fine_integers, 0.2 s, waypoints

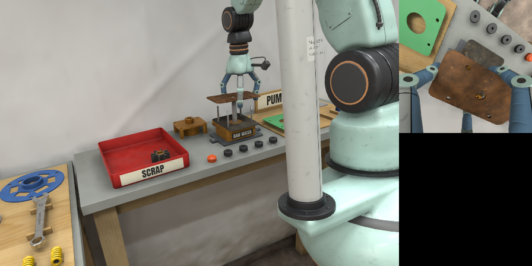R 420 15 119, -1 0 -100, 1 100 0, 89, tips 0 -55 148, 41 29 146, -42 29 146. Base. Camera -411 515 408, 86 -35 -38, -41 -91 -9
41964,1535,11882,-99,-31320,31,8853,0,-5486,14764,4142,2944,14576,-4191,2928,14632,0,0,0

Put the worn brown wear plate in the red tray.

41939,1645,12364,-102,-31316,-11,7325,0,-4913,14721,3197,2600,14557,-3165,2468,14619,24,41,3
